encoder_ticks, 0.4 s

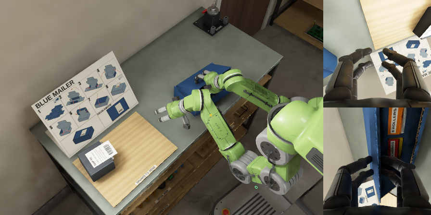R joints -38 -9 53 74 8 -102 -114, 563 48 139, 65 -1 -76, -76 1 -65, 15, tips 18 -17 144, 18 15 143, -18 15 144, -18 -15 144. L joints 5 -20 47 100 22 -113 -71, 531 297 146, 53 30 -79, 3 93 37, 23, tips 18 20 147, 18 -20 147, -18 -20 147, -18 20 147. Torso joints 744. Base. Camera -70 756 1338, 44 -33 -83, -60 -80 0
1617,1949,2650,2887,2135,884,747,15,18,-17,144,18,15,143,-18,15,144,-18,-15,144,2100,1825,2586,3182,2301,764,1244,23,18,20,147,18,-20,147,-18,-20,147,-18,20,147,744,0,0,2048

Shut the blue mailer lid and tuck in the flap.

1606,1914,2656,2898,2159,866,767,17,18,-18,145,18,15,144,-18,17,144,-18,-16,144,2118,2028,2502,2949,1998,754,1210,29,18,23,147,18,-22,147,-18,-22,147,-18,22,147,744,0,0,2048
